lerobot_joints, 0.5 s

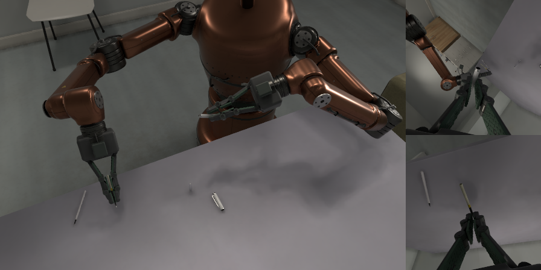R joints 102 50 -52 50 -92 72 153, 940 -142 826, 46 36 -81, -71 70 -8, 4. L joints 69 67 -15 116 -90 54 -149, 663 56 955, 51 -79 -34, 64 61 -46, 10. Torso joints 94. Camera 1237 242 1585, -60 -23 -77, -36 93 -1
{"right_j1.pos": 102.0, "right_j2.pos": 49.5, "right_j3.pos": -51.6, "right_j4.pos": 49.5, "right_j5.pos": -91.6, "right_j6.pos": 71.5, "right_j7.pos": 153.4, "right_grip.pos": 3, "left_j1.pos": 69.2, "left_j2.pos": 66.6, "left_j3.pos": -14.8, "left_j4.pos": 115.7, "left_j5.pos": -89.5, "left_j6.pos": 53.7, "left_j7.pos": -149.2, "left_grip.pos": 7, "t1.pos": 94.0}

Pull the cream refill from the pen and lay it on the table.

{"right_j1.pos": 103.1, "right_j2.pos": 46.2, "right_j3.pos": -52.6, "right_j4.pos": 40.5, "right_j5.pos": -93.7, "right_j6.pos": 68.5, "right_j7.pos": 161.4, "right_grip.pos": 0, "left_j1.pos": 69.2, "left_j2.pos": 66.6, "left_j3.pos": -14.8, "left_j4.pos": 115.7, "left_j5.pos": -89.5, "left_j6.pos": 53.7, "left_j7.pos": -149.2, "left_grip.pos": 0, "t1.pos": 94.0}
